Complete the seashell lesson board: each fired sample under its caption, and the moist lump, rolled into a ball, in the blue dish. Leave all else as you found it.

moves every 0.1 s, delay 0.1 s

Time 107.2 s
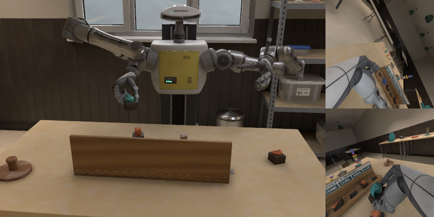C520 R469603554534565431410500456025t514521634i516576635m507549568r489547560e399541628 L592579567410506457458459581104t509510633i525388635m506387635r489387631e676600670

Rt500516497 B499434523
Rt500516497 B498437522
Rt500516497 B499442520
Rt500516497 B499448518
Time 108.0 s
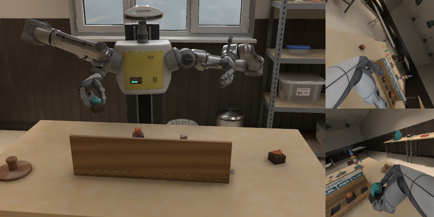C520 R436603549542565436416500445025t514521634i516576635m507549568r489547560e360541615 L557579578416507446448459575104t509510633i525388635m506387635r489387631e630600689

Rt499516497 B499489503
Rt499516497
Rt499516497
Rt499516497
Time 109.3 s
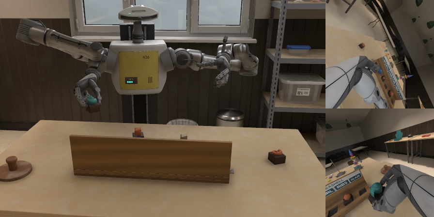C520 R432603549543565437417500444025t514521634i517575635m507549568r489547560e355541614 L552579579417506445447459575104t509510633i525388635m506387635r489387631e625600691

Rt499516497 L495500498500501500500
Rt499516497 L492501495500503500500
Rt499516497 L489503492499504499500
Rt499516497 L486503490499504499500
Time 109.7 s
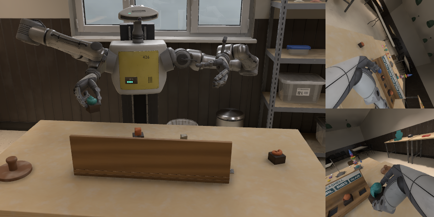C520 R431603549543565437417500444025t514521634i516575635m507549568r489547560e355541614 L550580578416506447449459576104t509510633i525388635m506387635r489387631e624600689

Rt499516497 L482504489499505499500
Rt499516497 L478505487499506498500e498501474
Rt499516497 L475506486499507497500e497499471
Rt499516497 L472506485499508497500e496495469
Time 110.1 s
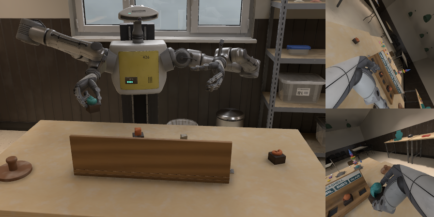C520 R432603549543565437417500444025t514521634i516575635m507549568r489547560e355541614 L542582573412507453454461580104t509510633i525388635m506387635r489387631e624601680

Rt499516497 L469507484499508496500e496492468
Rt499516497 L467508484499508495500e494490465
Rt499516497 L465509485499509493500e493488464
Rt499516497 L464509486498509492500e491483464
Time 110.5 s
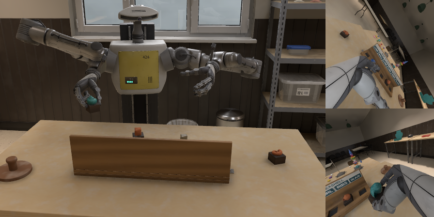C520 R432603549543565437417500444025t514521634i516575635m507549568r489547560e355540614 L529586566407512464462465586104t509510633i525388635m506387635r489387631e622598667

Rt499516497 L465509487498509491500e490479465
Rt499516497 L465510488498509490500e490477466
Rt499516497 L467511489497508489500e487476466
Rt499516497 L471511490497507488500e486472470
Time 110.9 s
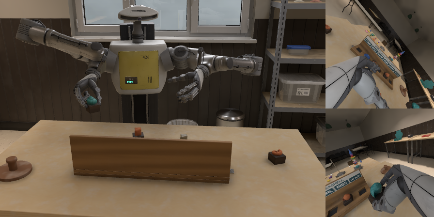C520 R431603549542565437417500444025t514521634i516575635m507549568r489547560e355541614 L514591561405522477471472591104t509510633i525388635m506387635r489387631e617589652

Rt499516497 L475511491497507487500e487469474
Rt499516497 L479511491497506487500e486469476
Rt499516497 L484510492496505487500e485467480
Rt499516497 L489508492496505487500e486467484
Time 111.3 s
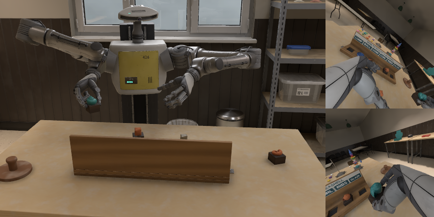C520 R431603549543565437417500444025t514521634i516575635m507549568r489547560e355540614 L504596557408536485476480595104t509510633i525388635m506387635r489387631e611577641

Rt499516497 L493507493496504487500e487471487
Rt499516497 L497506493497503488500e487472489
Rt499516497 L500505494497502489500e488474492
Rt499516497 L502503495497501490500e488475494
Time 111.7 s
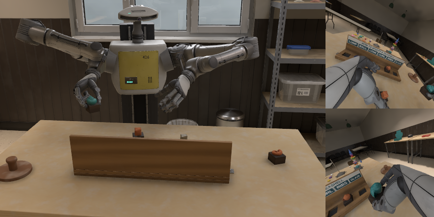C520 R431603549543565437417500444025t514521634i516575635m507549568r489547560e355540614 L500601553416553488481491598104t509510633i525388635m506387635r489387631e606563636

Rt499516497 L503502495497501491500e491480496
Rt499516497 L504500496497501493500e492483497
Rt499516497 L503500497498501495500e494487498
Rt499516497 L502500499499500496500
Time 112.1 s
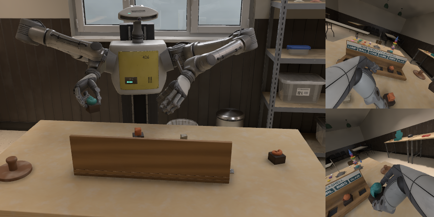C520 R431603549543565437417500444025t514521634i516575635m507549568r489547560e355540614 L501603550423563487482498598104t509510633i525388635m506387635r489387631e602554635

Rt499516497 L501500500
Rt499516497 L501499501499500499500
Rt499516497 L500499501
Rt499516497
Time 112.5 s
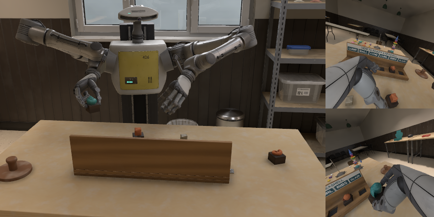C520 R431603549543565437417500444025t514521634i516575635m507549568r489547560e355540614 L502603550425565487482500598104t509510633i525388635m506387635r489387631e601552635

Rt499516497
Rt499516497
Rt499516497
Rt499516497 L499499502
Rt499516497
Rt499516497
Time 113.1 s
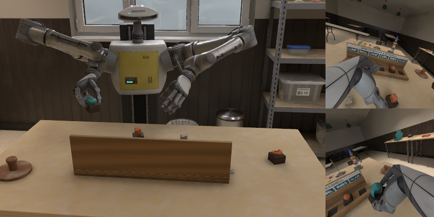C520 R431603549543565437417500444025t514521634i516575635m507549568r489547560e355540614 L502603550426565486482500598104t509510633i525388635m506387635r489387631e601552634

Rt499516497 L500499502
Rt499516497
Rt499516497
Rt499516497 Li499500500m500502500
Rt499516497 Li497500500m499521498r499511501
Rt499516497 Li494500500m499547484r499545493
Rt499516497 Li493500500m500558458r500563468
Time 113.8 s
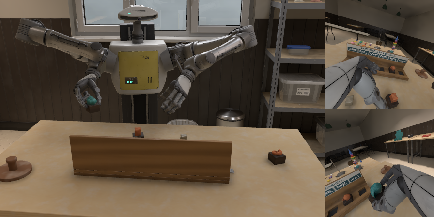C520 R431603549543565437417500444025t514521634i516575635m507549568r489547560e355540614 L502603550426565486482500598103t509510633i524387635m506393635r488389632e601552635

Rt499516497 Lm501542454r501554444
Rt499516497 Li497500500m501518467r502525450
Rt499516497
Rt499516497 Lm500501493
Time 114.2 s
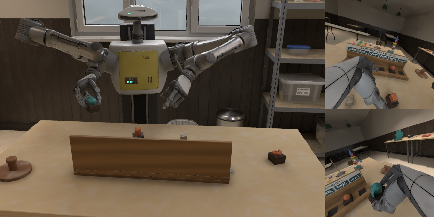C520 R431603549543565437417500444025t514521634i516575635m507549568r489547560e355540614 L502603550426565486482500598073t509510633i517388634m506453586r489457576e601552635

Rt499516497 Lt500498501i500503501m500500495r500500497
Rt499516497 L497505501t501494501i500507501e496499495
Rt499516497 L493515500t501491501i500510501
Rt499516497 L488526498t502490500i500510500
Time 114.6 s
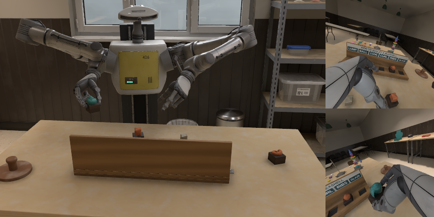C520 R431603549543565437417500444025t514521634i516575635m507549568r489547560e355540614 L502604550425565486482500598070t509508633i516391635m506453581r489457572e600552634

Rt499516497 L485535498t501493500i500510500
Rt499516497 L484539498i500504500
Rt499516497 L484538498t501498499i500505500
Rt499516497 L486532498
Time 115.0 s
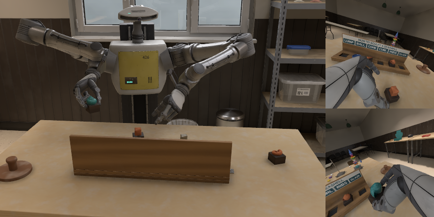C520 R431603548543565437417500444025t514521634i516575635m507549568r489547560e355540614 L496618549425565487482500598053t511498634i516404636m506453581r489457571e597560627

Rt499516497i502485497 L490523499t501496500
Rt499516497 L494513500
Rt499516497 Lt501497500
Rt499516497 Lt499500500i500501500
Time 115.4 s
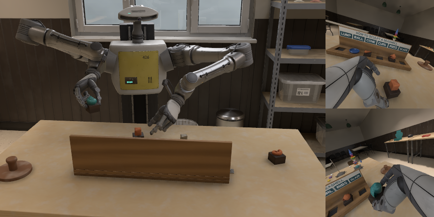C520 R431603549543565437417500444025t514521634i516575636m507549568r489547560e355540614 L491629548425565487482500598048t511494634i516406635m506453581r489457571e595570621

Rt499516497 Lt500490500i500512500m500500498r500499499
Rt499516497 Lt500499500i500501500m501500500r501500500
Rt499516497 Lt500496500i500503500
Rt499516497 Lt500503500i500493500m500500501r500500501
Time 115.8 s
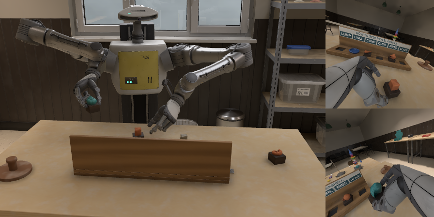C520 R431603549543565437417500444025t514521634i516575636m507549568r489547560e355540614 L491629548425565486482500598039t512489634i516413636m507453579r489456571e595570621

Rt499516497 Li500496500
Rt499516497 L501499501
Rt499516497
Rt499516497
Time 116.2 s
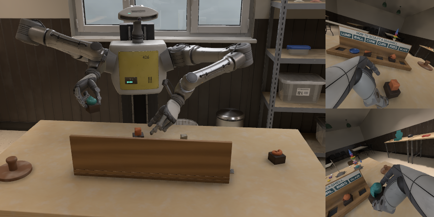C520 R431603549543565437417500444025t514521634i516575636m507549568r489547560e355540614 L491629548426565486482500598045t512491634i516407636m507453580r489456572e595570621

Rt499516497
Rt499516497 L496501501i500501500
Rt499516497 L484508498501499500500t501497500i500505500e489509487
Rt499516497 L473515496501498500500t501494500i500508500e480517478
Rt499516497 L471516496t502491500i500510500e480518479
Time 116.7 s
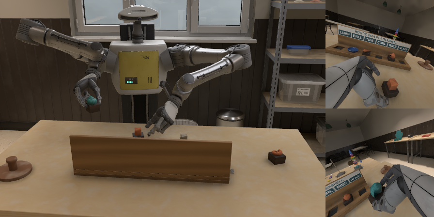C520 R431603549543565437417500444025t514521634i516575636m507549568r489547560e355540614 L487632547426565486481499598042t512490634i516410636m507453580r489456572e593571619

Rt499516497 L478511497t502491500i500511500
Rt499516497 L487506499t501492500i500511500
Rt499516497 L495502500t501493500i500505500
Rt499516497 Lt501493500i500505500
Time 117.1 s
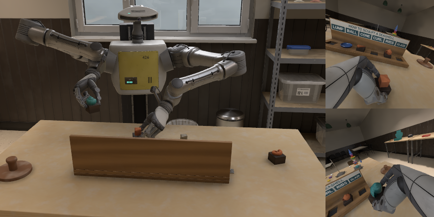C520 R431603549543565437417500444025t514521634i516575636m507549568r489547560e355540614 L479637546426566486480499598026t513480634i516422636m507453580r489456572e586577613

Rt499516497 Lt499500499i500505499r500500499
Rt499516497 Lt500495498i501512497m500500497r500500497
Rt499516497 Lt500488497i502517495
Rt499516497 Lt501486498i502515497m500500496r500500497
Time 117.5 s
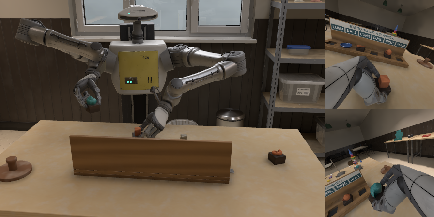C520 R431603549543565437417500444025t514521634i516575636m507549568r489547560e355540614 L479637546426565486480499598026t513481634i517425635m507453579r489456570e586578612

Rt499516497 Lt501483497i502514497m500500497r500500497
Rt499516497 L500497501500499500500t501483497m500500497r500500497
Rt499516497 L502487500500496500500t501484497m500500497r500500497
Rt499516497 L506477498501492500500t501484497i501515496m500500497r500499497
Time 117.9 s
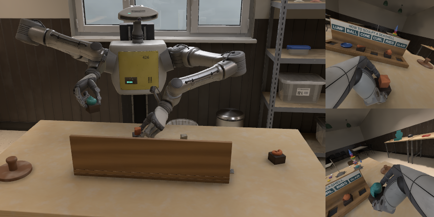C520 R431603549543565437417500444025t514521634i516575636m507549568r489547560e355540614 L479636546426565485480499598025t514480634i517425635m507453575r489456567e586578612

Rt499516497 L516476492503488500500t501484497m500500497r500499497
Rt499516497 L525482486504485500500t501484497m500500497r500499497
Rt499516497 L534489480504483500500t501484498m500500497r500499497
Rt499516497 L539494476504483500500t501484498m500499497e503492504
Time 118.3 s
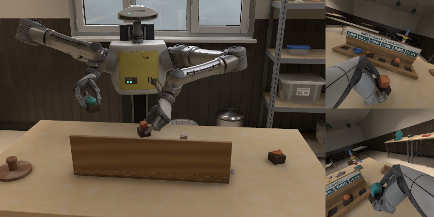C520 R431603549543565437417500444025t514521634i516575636m507549568r489547560e355540614 L485628541429566476464496593025t514480634i516426635m507453571r489455563e587573614

Rt499516497 L540496476505483499500t501484497r500499498
Rt499516497 L540495476505483499500t501484497m500499498r500499499
Rt499516497 L540495476504483500500t501484497m500499499
Rt499516497 L540495475504483500500t501484497
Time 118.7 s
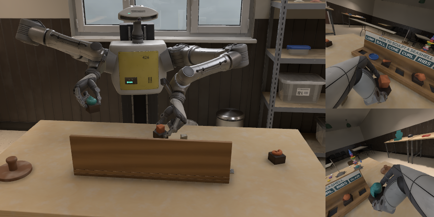C520 R431603549543565437417500444025t514521634i516575636m507549568r489547560e355540614 L505626528439569462439489578025t514480634i516426635m507452568r489454560e589570616

Rt499516497 L539496475504483499500t501484497
Rt499516497 L539496476504483499500t501484497
Rt499516497 L539495476504482499500t501484497
Rt499516497 L539495475504482500500t501484497
